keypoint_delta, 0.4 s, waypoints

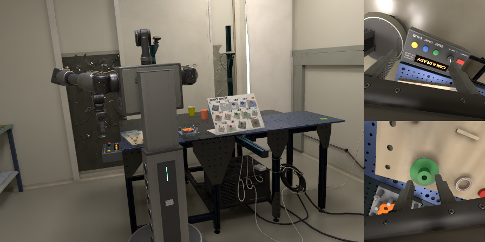R -160 485 2197, 0 100 0, -82 0 57, 42. L -582 425 1967, 0 100 0, -36 0 93, 102. Base. Camera 574, -1 20 98, 100 7 0

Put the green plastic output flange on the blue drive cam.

R500528500501499500500499499 L501500499500500502498501502 B499500500
